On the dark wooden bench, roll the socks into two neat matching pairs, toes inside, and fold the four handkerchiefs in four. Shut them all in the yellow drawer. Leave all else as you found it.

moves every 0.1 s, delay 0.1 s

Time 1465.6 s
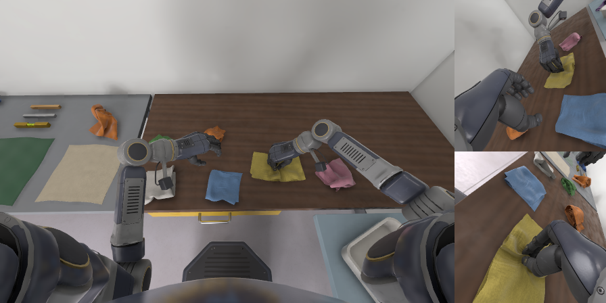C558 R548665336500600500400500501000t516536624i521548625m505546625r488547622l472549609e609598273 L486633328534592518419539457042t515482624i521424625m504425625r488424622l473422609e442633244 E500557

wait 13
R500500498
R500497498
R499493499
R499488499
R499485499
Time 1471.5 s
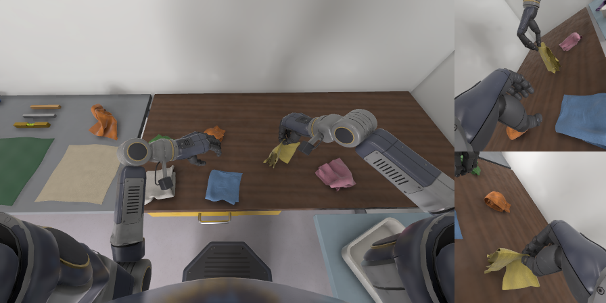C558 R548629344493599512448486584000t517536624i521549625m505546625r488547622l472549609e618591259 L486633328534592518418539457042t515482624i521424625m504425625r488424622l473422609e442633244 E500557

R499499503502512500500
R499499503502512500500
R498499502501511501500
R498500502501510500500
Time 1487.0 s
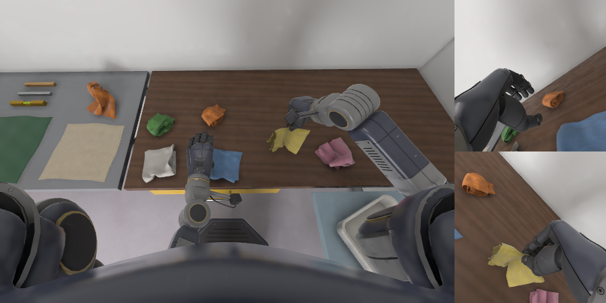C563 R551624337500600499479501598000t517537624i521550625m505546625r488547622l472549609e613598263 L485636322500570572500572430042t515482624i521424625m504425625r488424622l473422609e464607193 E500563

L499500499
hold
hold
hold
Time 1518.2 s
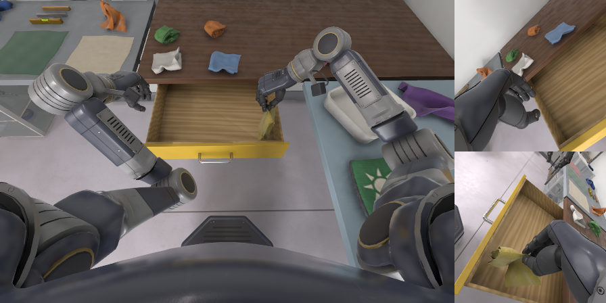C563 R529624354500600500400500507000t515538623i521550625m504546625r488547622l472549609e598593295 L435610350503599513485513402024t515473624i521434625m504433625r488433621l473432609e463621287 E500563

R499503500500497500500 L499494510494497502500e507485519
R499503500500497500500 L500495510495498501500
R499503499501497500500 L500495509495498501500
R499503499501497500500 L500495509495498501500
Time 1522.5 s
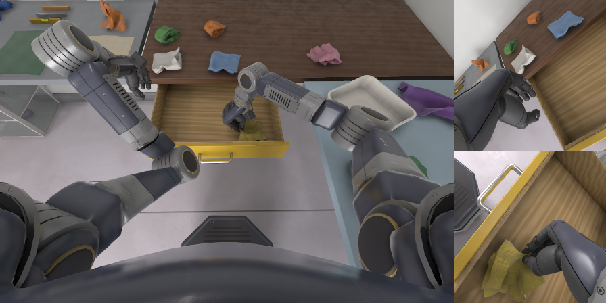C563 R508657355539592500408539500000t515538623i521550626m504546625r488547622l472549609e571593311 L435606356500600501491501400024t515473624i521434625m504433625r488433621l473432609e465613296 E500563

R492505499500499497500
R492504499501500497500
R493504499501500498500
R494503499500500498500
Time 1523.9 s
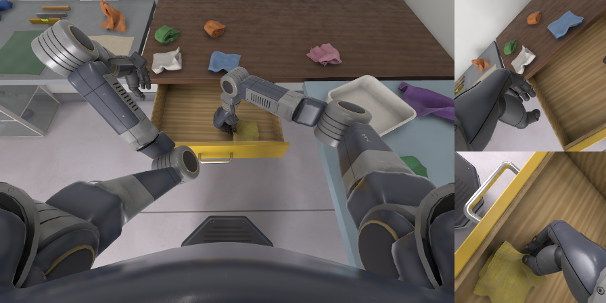C563 R503661356546589500411546500000t515538623i521550626m504546625r488547622l472549609e563592314 L435606356500600501491501400024t515473624i521434625m504433625r488433621l473432609e465613296 E500563

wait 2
Rt504532483i498480490m501493495r500502500l500502501
Rt502513494i500500499m500507499r500508500l498509501
Rt500490500i500518501m500520501r499526502l499519501
R500499499t500480502i500518500m500526502r499521501l500521500
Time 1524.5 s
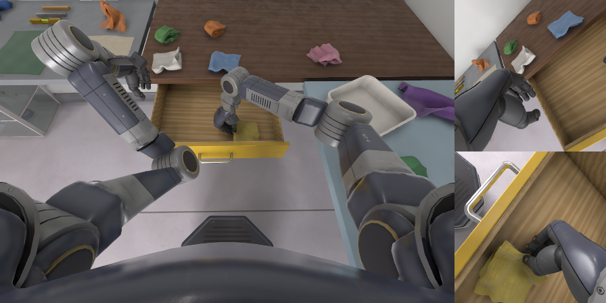C563 R503661355546589500411546500000t515540622i521554626m503551624r487553622l471555610e563592314 L436606356500600501491501400024t515473624i521434625m504433625r488433621l473432609e465613296 E500563

Rt499476503i499520499m501519501r501512499l502517499
R500498499500500501500t500487501i500511499m501510499r501507499l502510499
Rt500496500m501503499
Ri500501500r500504500
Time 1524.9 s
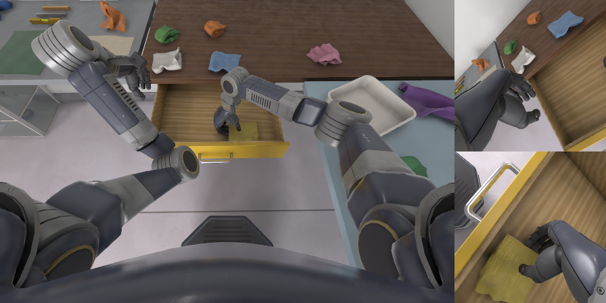C563 R503661355546589500411546499040t515519624i521574625m504574625r488573622l473576609e564592314 L435606356500600501491501400024t515473624i521434625m504433625r488433621l473432609e465613296 E500563

R500499499501500501500t500501500
R500498499
hold
hold
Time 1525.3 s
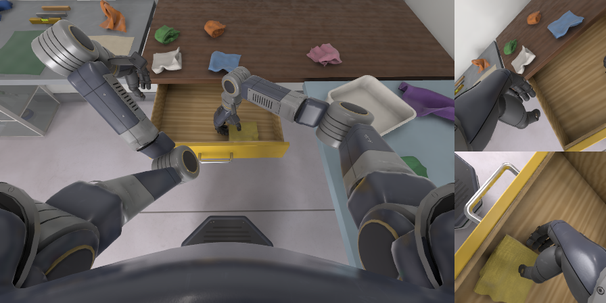C563 R502660355545589501411545500040t515519624i521575625m504574625r488575622l473577609e565592313 L436606356500600501491501400024t515473624i521434625m504433625r488433621l473432609e465613296 E500563

R500498499500500501500
hold
hold
hold
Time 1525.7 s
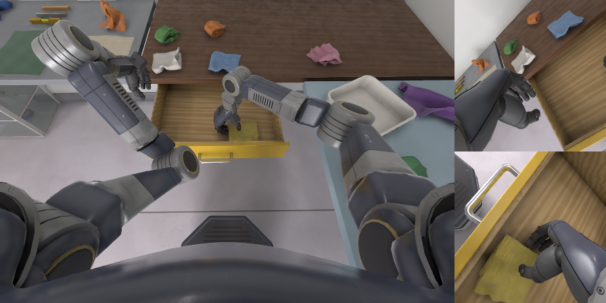C563 R502660355544590500410544500040t515519624i521575625m504574625r488575622l473577609e565592313 L436606356500600501491501400024t515473624i521434625m504433625r488433621l473432609e465613296 E500563

R500499499
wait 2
R497494499500500502500
R493490499500500503500
R493488500500500503500
R494487499500500503500e500494503
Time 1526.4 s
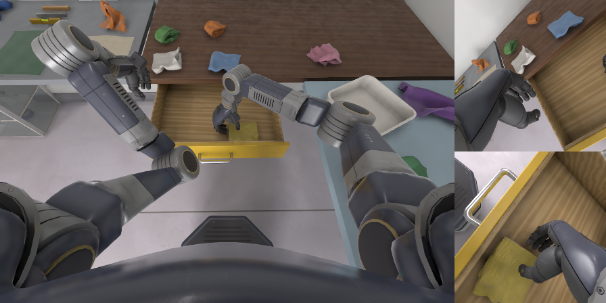C563 R500657355541591500409541500040t515519624i521575625m504574625r488575622l473577609e565592314 L436606356500600501491501400024t515473624i521434625m504433625r488433621l473432609e465613296 E500563

R497486499500500503500e503493503
R499485499500500504500
R501483499500500504500
R502481500500500504500
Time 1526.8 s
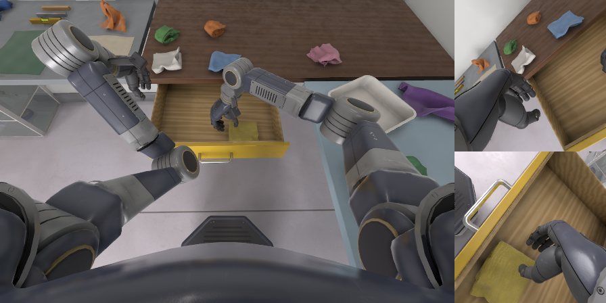C563 R499651355536593500407536500040t515519624i521575625m504574625r488575622l473577609e568590314 L436606356500600501491501400024t515473624i521434625m504433625r488433621l473432609e465613296 E500563

R503478500500501504500
R503477499500500504500
R504475500500500505500
R505474500499500505500
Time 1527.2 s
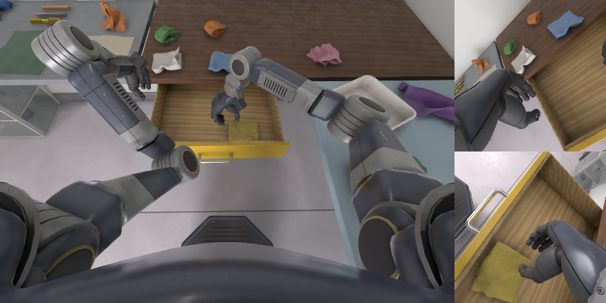C563 R500642356530595501405530500040t515519624i521575625m504574625r488575622l473577609e572588313 L436606356500600501491501400024t515473624i521434625m504433625r488433621l473432609e465613296 E500563

R506474500499500506500e511493499
R507475500500500506500
R508476500500500506500
R509479500500501505500
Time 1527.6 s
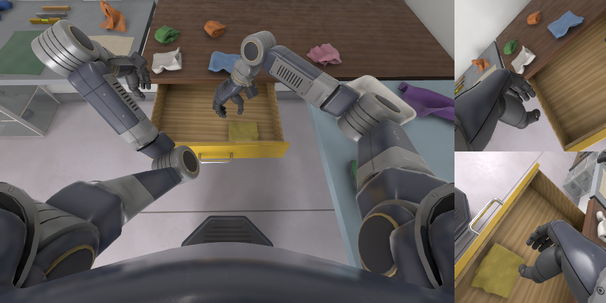C563 R502631356522598500402522500040t515519624i521575625m504574625r488575622l473577609e577586312 L436606356500600501491501400024t515473624i521434625m504433625r488433621l473432609e465613296 E500563

R513481502500501504500
R518482502500501504500
R523481503500501504500
R528482504500501503500e518495492
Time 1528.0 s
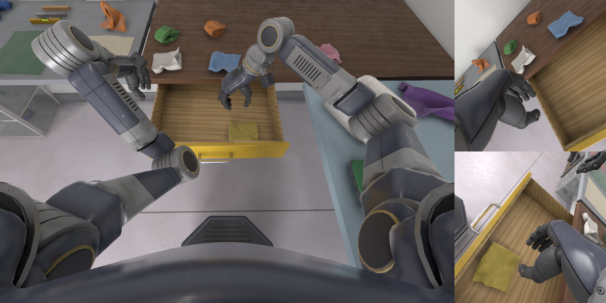C563 R509622357515599500401515501040t515519624i521575625m504574625r488575622l473577609e583585310 L435606356500600501491501400024t515473624i521434625m504433625r488433621l473432609e465613296 E500563

R533482505500502504500e520494491
R537483505500502504500
R540484505500501504500
R542486506500501504500
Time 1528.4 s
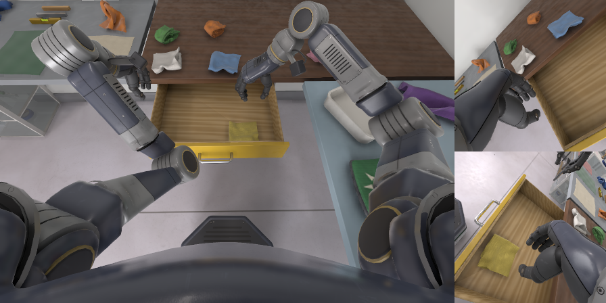C563 R524615360509600500400509504040t515519624i521575625m504574625r488575622l473577609e592584305 L436606356500600501491501400024t515473624i521434625m504433625r488433621l473432609e465613296 E500563

R543488506500502504500
R543490506500502504500e516495489
R541492505500501504500
R539493505500501503500
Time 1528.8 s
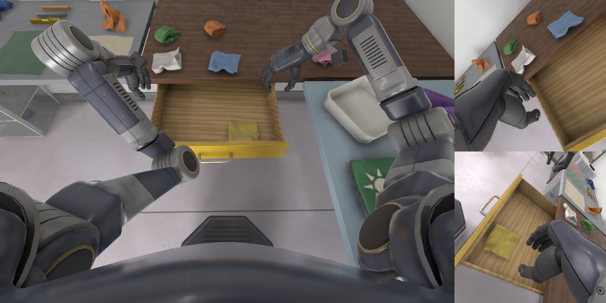C563 R542610363502600500400502506040t515519624i521575625m504574625r488575622l473577609e599583299 L435606356500600501491501400024t515473624i521434625m504433625r488433621l473432609e465613297 E500563

R536494505500502502500
R534496505500502500500
R532497504500502499500
R531497504e506490498
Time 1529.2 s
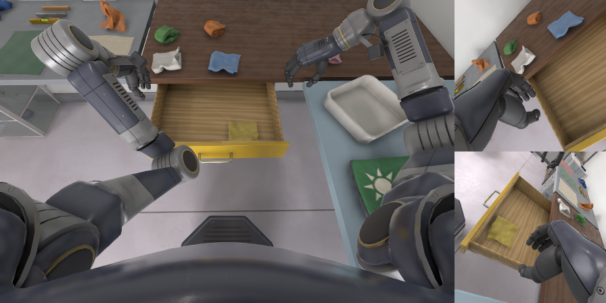C563 R558608365499600500400499509040t515519624i521575625m504574625r488575622l473577609e602581296 L435606356500600501491501400024t515473624i521434625m504433625r488433621l473432609e465613297 E500563

R530497504500502500500e505490499
R529497504500502500500e503491501
R527497503500502500500e502492502
R526497503e502491501
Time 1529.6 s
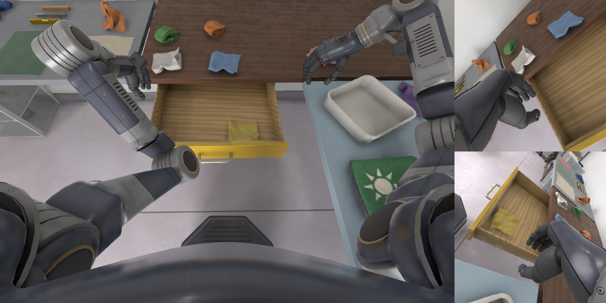C563 R572607367499600500401499511040t515519624i521575625m504574625r488575622l473577609e605578295 L435606356500600501491501400024t515473624i521434625m504433625r488433621l473432609e465613296 E500563

R524498503500501499500
R523498503500502499500
R521498502
R520499502
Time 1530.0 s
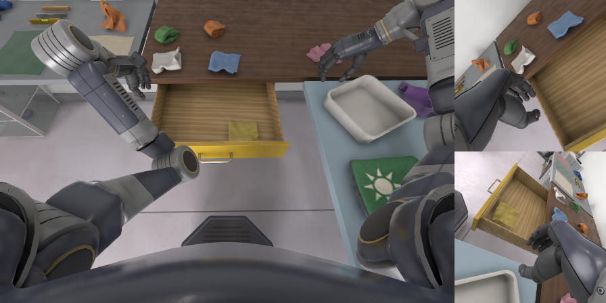C563 R583606369499600500401499514040t515519624i521575625m504574625r488575622l473577609e605574296 L435606356500600501491501400024t515473624i521434625m504433625r488433621l473432609e465613297 E500563

R518499502500501499500
R517498502
R516499502500501500500
R515499501
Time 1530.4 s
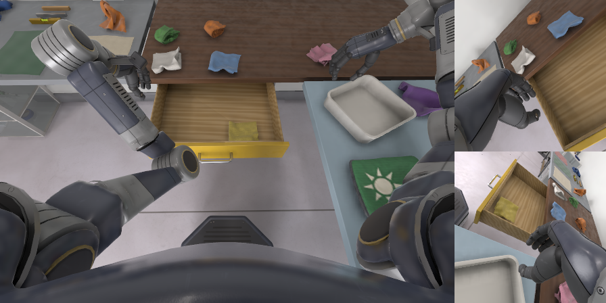C563 R591606370499600500401499515040t515519624i521575625m504574625r488575622l473577609e604571298 L435606356500600501491501400024t515473624i521434625m504433625r488433621l473432609e465613296 E500563

R514499501500501500500
R513498501
R512498501501501499500
R510499501
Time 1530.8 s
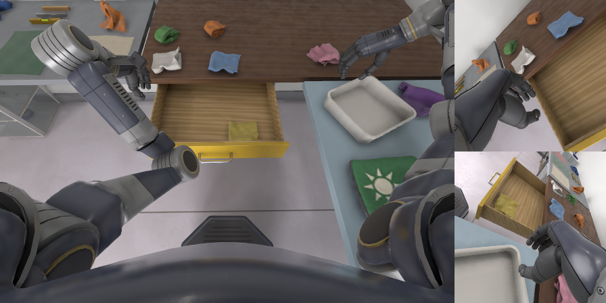C563 R598606371499600500401499516040t515519624i521575625m504574625r488575622l473577609e603568300 L435606356500600501491501400024t515473624i521434625m504433625r488433621l473432609e465613297 E500563

R506499500
hold
R499499498500500500500
hold
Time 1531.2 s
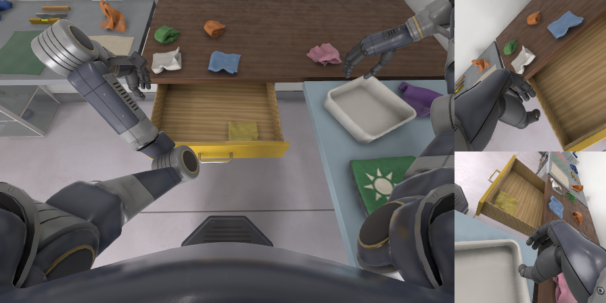C563 R600606371499600500401499517040t515519624i521575625m504574625r488575622l473577609e603567300 L435606356500600501491501400024t515473624i521434625m504433625r488433621l473432609e465613296 E500563

hold
hold
R498499499
R497499498
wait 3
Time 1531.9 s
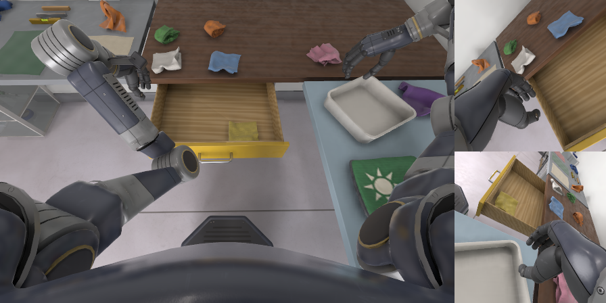C563 R600606371499600500401499517040t515519624i521575625m504574625r488575622l473577609e603567300 L435606356500600501491501400024t515473624i521434625m504433625r488433621l473432609e465613296 E500563

hold
L499498500
L499496501500498500500
L499493502501497500500e497499502
L500490503502496500500e494500502
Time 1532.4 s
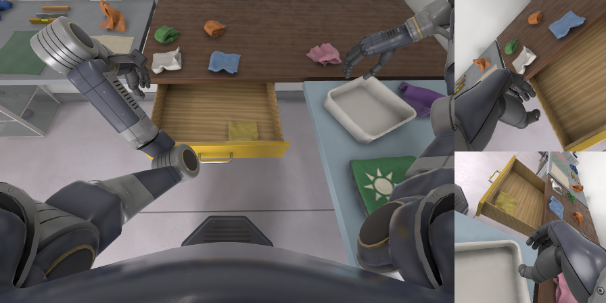C563 R600606371499600500401499517040t515519624i521575625m504574625r488575622l473577609e603567300 L436604357500600501493501400024t515473624i521434625m504433625r488433621l473432609e464612297 E500563

L499488503503494499500e494499503
L499486504503493499500e493499504
L500483505504492499500e491498505
L500481506504490499500e489498506
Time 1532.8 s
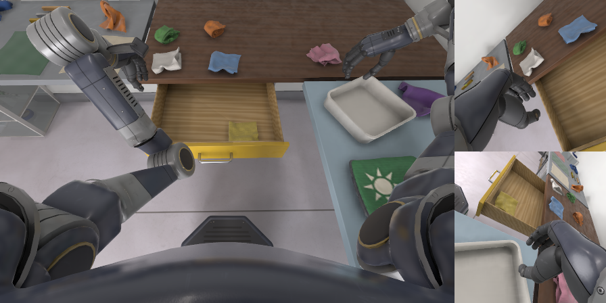C563 R600606371499600500401499517040t515519624i521575625m504574625r488575622l473577609e603567300 L436599359501600506503506400024t515473624i521434625m504433625r488433621l473432609e461612299 E500563

L500479506505489499500e488497506
L500478506506489499500e487497506
L501477506507488499500e485497506
L503476507508488499500e483497507
